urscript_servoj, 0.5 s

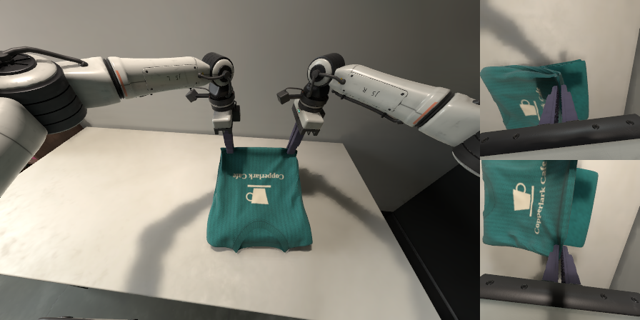R joints 92 24 -86 68 -91 89 -49, 592 -141 207, 8 7 -99, 100 4 8, 6. L joints 102 15 -104 66 -77 79 -39, 582 72 206, 9 -7 -99, 100 4 8, 7. Torso joints 402. Base. Camera 152 6 574, 71 5 -70, 7 -100 0
servoj([1.6022, 0.4257, -1.4955, 1.1838, -1.5818, 1.5543, -0.8576]) # right
rq_move(243) # right
servoj([1.7773, 0.2605, -1.8110, 1.1527, -1.3361, 1.3786, -0.6743]) # left
rq_move(241) # left
set_torso([0.402])
set_base([0.000, 0.000, 0.0000])

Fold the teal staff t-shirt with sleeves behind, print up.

servoj([1.5129, 0.3342, -1.5251, 0.9808, -1.6551, 1.4018, -0.9717]) # right
rq_move(240) # right
servoj([1.6575, 0.1814, -1.8399, 0.9548, -1.4082, 1.2618, -0.7723]) # left
rq_move(240) # left
set_base([0.000, 0.000, -0.0003])
